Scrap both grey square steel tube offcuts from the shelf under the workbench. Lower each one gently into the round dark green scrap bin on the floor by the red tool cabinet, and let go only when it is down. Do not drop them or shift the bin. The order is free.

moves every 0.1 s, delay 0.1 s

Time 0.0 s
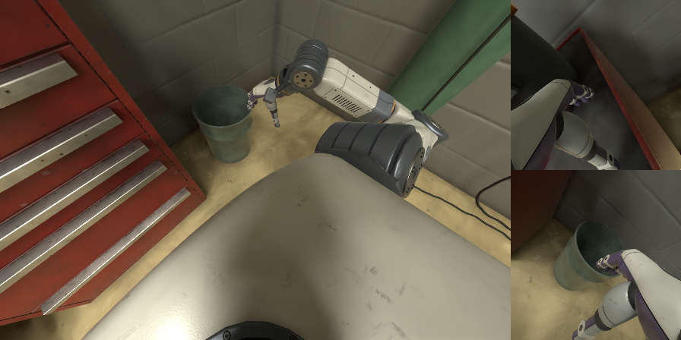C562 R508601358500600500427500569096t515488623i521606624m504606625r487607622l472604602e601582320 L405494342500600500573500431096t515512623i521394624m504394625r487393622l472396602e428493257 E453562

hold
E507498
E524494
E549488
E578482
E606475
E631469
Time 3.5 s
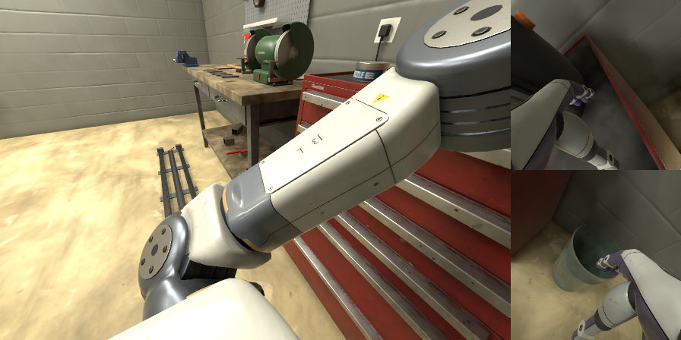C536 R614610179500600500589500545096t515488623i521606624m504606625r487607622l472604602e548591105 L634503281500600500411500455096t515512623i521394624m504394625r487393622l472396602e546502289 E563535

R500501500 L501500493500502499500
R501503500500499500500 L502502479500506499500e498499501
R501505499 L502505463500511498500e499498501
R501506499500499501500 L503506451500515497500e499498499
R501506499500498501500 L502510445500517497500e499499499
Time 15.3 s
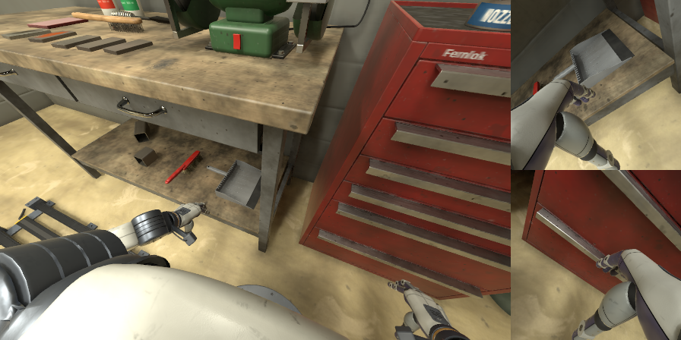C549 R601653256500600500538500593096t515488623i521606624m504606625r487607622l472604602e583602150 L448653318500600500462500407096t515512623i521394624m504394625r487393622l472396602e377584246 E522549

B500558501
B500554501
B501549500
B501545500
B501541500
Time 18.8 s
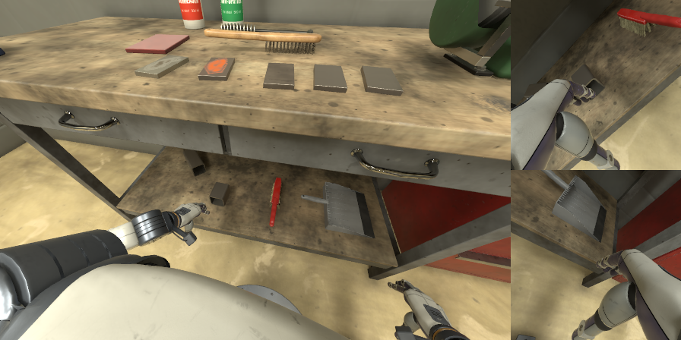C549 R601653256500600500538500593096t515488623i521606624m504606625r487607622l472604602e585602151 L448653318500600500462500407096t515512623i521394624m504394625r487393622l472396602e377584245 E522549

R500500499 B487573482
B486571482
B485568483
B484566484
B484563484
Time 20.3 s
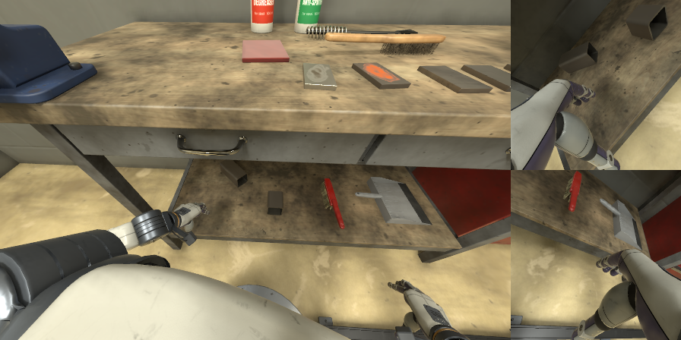C549 R601653256500600500538500593096t515488623i521606624m504606625r487607622l472604602e582602152 L448653318500600500462500407096t515512623i521394624m504394625r487393622l472396602e375584247 E522549

B495514497
B497508498
hold
hold
hold
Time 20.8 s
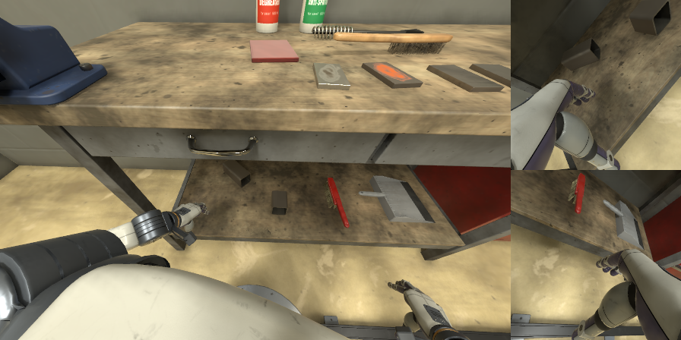C549 R601653256500600500538500593096t515488623i521606624m504606625r487607622l472604602e580602152 L447653318500600500462500407096t515512623i521394624m504394625r487393622l472396602e373584247 E522549

hold
hold
R500502500 L500502500
R500509500e500509500 L500509500e500509500
R500517500e500518500 L500517500e500518500
R500525500e500524500 L500525500e500524500
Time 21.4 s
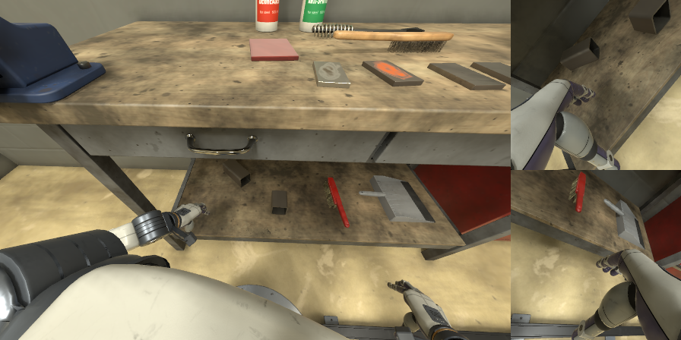C549 R601654256500600500538500593096t515488623i521606624m504606625r487607622l472604602e580601152 L447653318500600500462500407096t515512623i521394624m504394625r487393622l472396602e373583247 E522549

R500529500e498525500 L500529500e501527499
R500529500e498525500 L500529500e501526499
R500525500e499524500 L500525500e501525499
R500522500e501523500 L500522500e500523500
R500523500e500523500 L500523500e500523500
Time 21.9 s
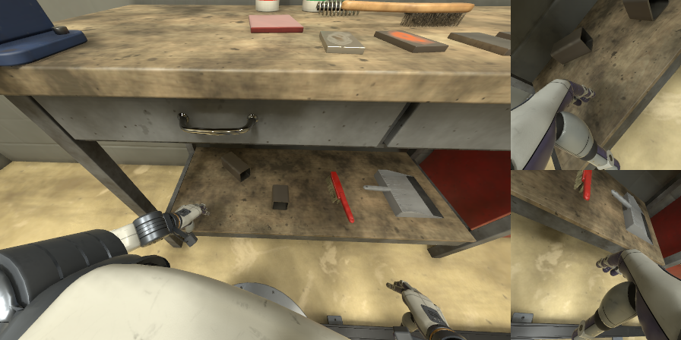C549 R600655256500600500538500593096t515488623i521606624m504606625r487607622l472604602e579601152 L447655318500600500462500407096t515512623i521394624m504394625r487393622l472396602e374584247 E522549

R500521500e501522500 L500522500e499521501
R500515500e502520499 L500515500e498518501
hold
hold
hold
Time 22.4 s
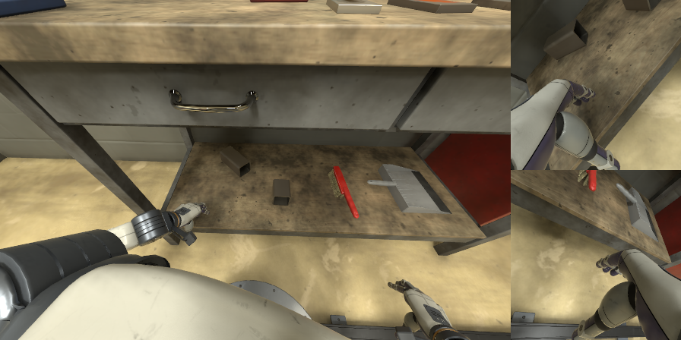C549 R601653256500600500538500593096t515488623i521606624m504606625r487607622l472604602e580602151 L447653318500600500462500407096t515512623i521394624m504394625r487393622l472396602e373584247 E522549

R500501500
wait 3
Li501500500r500513502l500503502
Li502500500m501500500r500540494l502524507
Li502500500m502500500r502561468l506556494
Lr503550450l507560465
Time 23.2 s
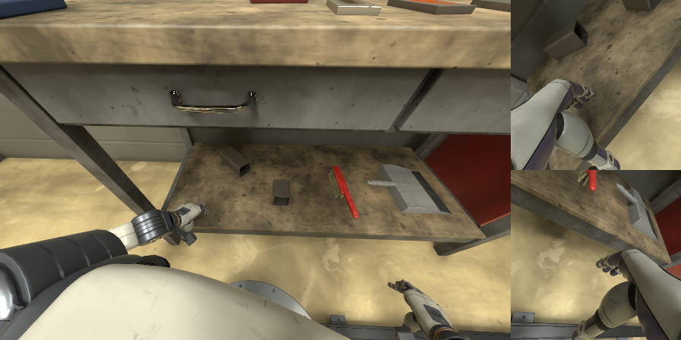C549 R601653256500600500538500593096t515488623i521606624m504606625r487607622l472604602e580602151 L447653318500600500462500407096t515512623i522395624m504394625r487411623l473403606e373584247 E522549

Lr502524457l504536452
Lr501505479l502509468
Ll500500489
Lr500500498l501500498
R496499507500496500500 L505504500501498501500r500500498l500500498
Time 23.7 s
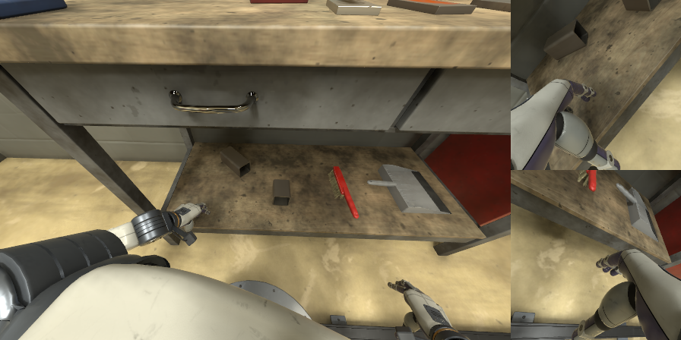C549 R601653256500600500538500593096t515488623i521606624m504606625r487607622l472604602e580602151 L447653318500600500462500407096t515512623i523394624m506394625r490461571l479462563e373584247 E522549

R491498516500491500500 L513510500503494502500r500500498
R485497526500486500500 L524513502504491503500r500500498l500500498
R481497532501483500500 L531512506505489504500r500500498
R479496536501480500500 L537506512504489505500
R478495537500479501500 L540498518502490505500r500499499l500499499
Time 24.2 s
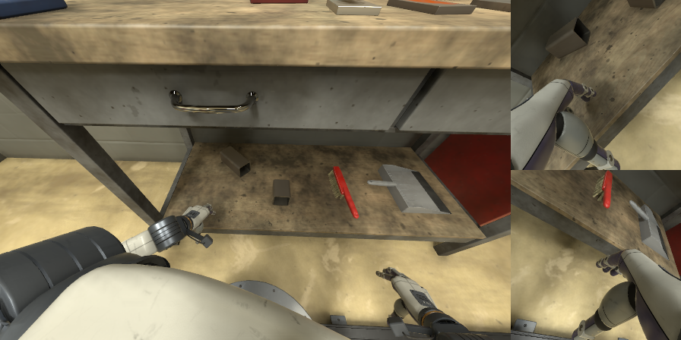C549 R595652265500600500522500598096t515488623i521606624m504606625r487607622l472604602e589604158 L455657319496600505472504404096t515512623i523394624m506394625r490461568l479462561e384601243 E522549

R477495539500479501500 L538489524500493504500r500499499
R475494540501479501500 L535483528499496503500
R475494540501480500500 L529479530498498503500
R475493540501480500500 L525476532497500502500
R474493542500479501500e510516555 L522474534497502501500
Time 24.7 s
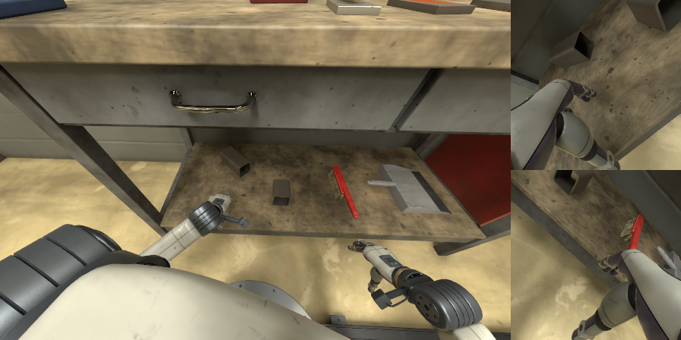C549 R584650284500600500487500599096t515488623i521606624m504606625r487607622l472604602e604610180 L472652331489599505483503401096t515512623i523394624m506394625r490460567l479461560e407623257 E522549

R473493542500479501500e505515556 L519475535497504500500
R472492542501479501500e501513557 L516475536497506500500
R472492541501479501500e499510558 L513475538497507499500
R472492541500479501500e496508558 L510476540497507499500
R472491541500479500500 L509478542497508498500
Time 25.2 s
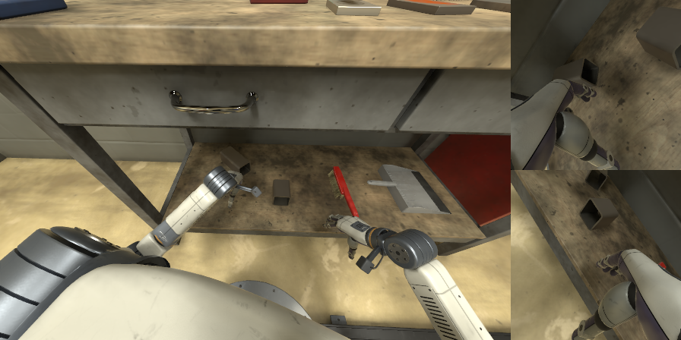C549 R571646304500600500453499588096t515488623i521606624m504606625r487607622l472604602e607616207 L481640348488599500476497403096t515512623i523394624m506394625r490460567l479461560e420625280 E522549

R472491542500479500500 L506480543497510498500
R472492541501480500500 L503482543498511498500
R471492540501480501500 L501486545499511498500
R471492539500480501500 L499489546499512497500
R471491540500479500500 L495493546499513497500
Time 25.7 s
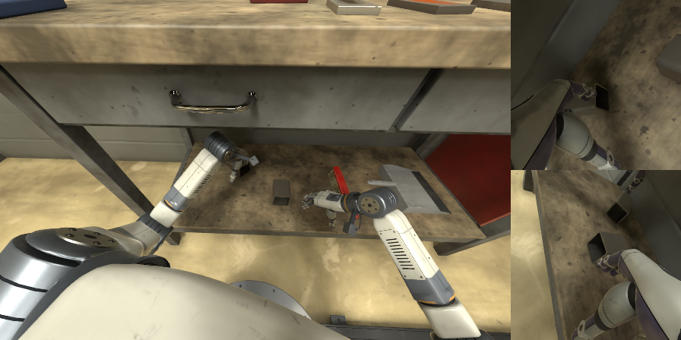C549 R557642324500600500425500566096t515488623i521606624m504606625r487607622l472604602e603616236 L484630369490599497460493409096t515512623i523394624m506394625r490460567l479461560e426619299 E522549

R471492539500479500500 L492498546500514497500
R471492538501480500500 L490503545500514496500
R471492538501480500500 L488507545501514496500
R471492537501480500500 L487510542501514496500
R472493535500481500500 L486513538502513496500
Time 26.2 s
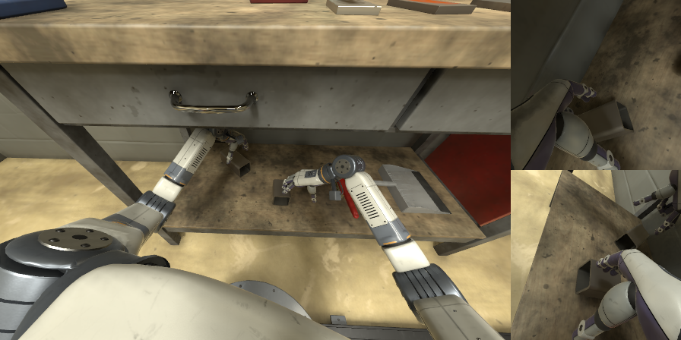C549 R543638344500600500407500536096t515488623i521606624m504606625r487607622l472604602e592608263 L481630392494600497440494421096t515512623i523394624m506394625r490460567l479461560e427610311 E522549

R475494531500483500500 L487514533502511496500
R479495525500485500500 L488515527502509496500
R487496516501490500500 L492510517501506498500
R494498508 L496505507501503499500
L500501501
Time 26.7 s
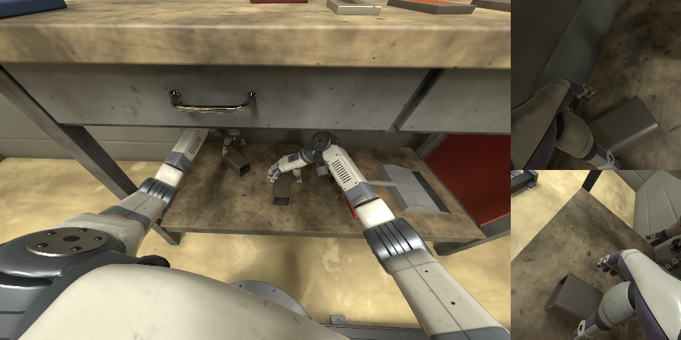C549 R532636357500600499400500509096t515488623i521606624m504606625r487607622l472604602e578596282 L476636407500600499426500432096t515512623i523394624m506394625r490460567l479461560e429604318 E522549

hold
R500500500
hold
hold
R500510500 L499510500
R500524500 L499524501
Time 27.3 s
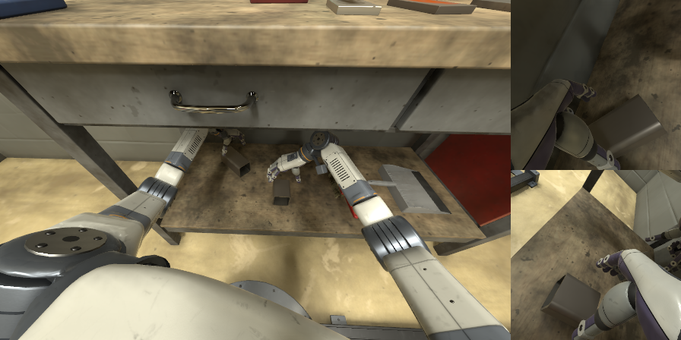C549 R531636358500600500400500508096t515488623i521606624m504606625r487607622l472604602e577595282 L476636407500600500426500433096t515512623i523394624m506394625r490460567l479461560e429604318 E522549

R499535500499499499500e493504499 L499535501
R499539500e496500501 L499538501
R499534500e499497502 L498534501
R500528500e500498502 L499529501
R500518500e500498501 L500519501
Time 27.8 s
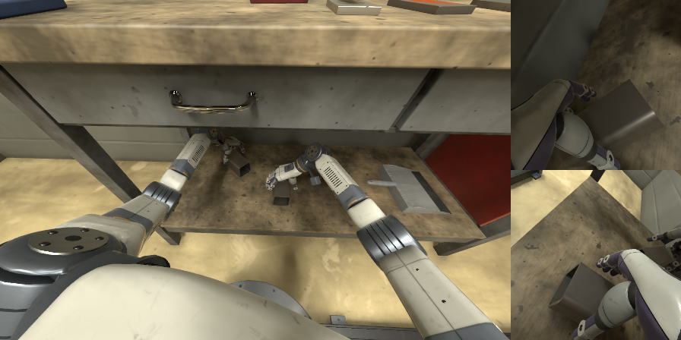C549 R531652358501600499400501507096t515488623i521606624m504606625r487607622l472604602e575596282 L475652408500600500426500433096t515512623i523394624m506394625r490460567l479461560e431607316 E522549

R500508500 L500509500
hold
hold
hold
Rt500505501i500495501m500495500r500495500l500497502 Lt500495501i500508501m500505500
hold
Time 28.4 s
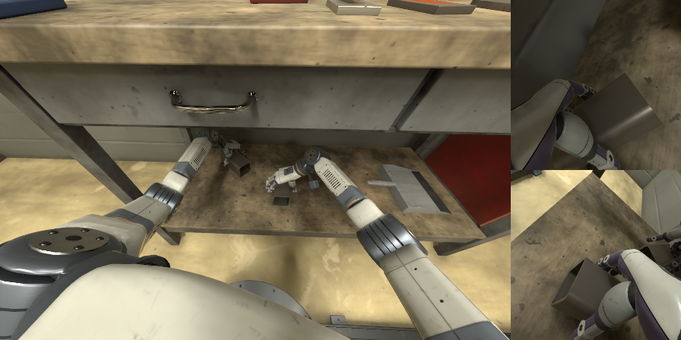C549 R531655358500600499400501507096t515488623i521605624m504606625r487607622l472604602e575596283 L475656408500600500426500433096t515512623i523395624m506394625r490460567l479461560e433608315 E522549

Rt500505501i500493501m500495500r500495500l500497502 Lt500494501i501507501m500505500
Rt500506500i500495500m500495500r500495500l500496502 Lt500494500i501505500m500505500
Rt500506500i500495500m500495500r500495500 Lt500494500i500505500m500505500
Rt500505500i500496500m500495500r500495500l500497501 Lt500495500i500504500m500505500
Rt500505500i500495500m500495500r500495500 Lt500494500i500504500m500505500
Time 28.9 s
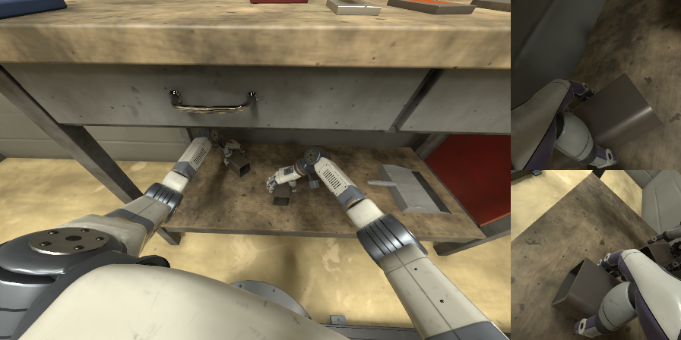C549 R531655358500600499400501508083t515498624i521595625m504597625r488597622l472598605e575596283 L475656408500600500426500433082t515502624i524407625m506403625r490460567l479461560e432608315 E522549

Rt500506500i500495500m500495500r500495500 Lt500494500i500499500m500505500
Rt500506500i500501500m500495500r500495500l501491504 Lt500494500i500499500m500505500
Rt500505500i500501500m500495500r500495500l501485504 Lt500494500m501505500
Rt500505500m499500500r500499500l501488503 Lt500495500m501500500
Rt500509500i500495500m500498500r500499500l500499500 Lt500492500i500504500m500504500r500500499
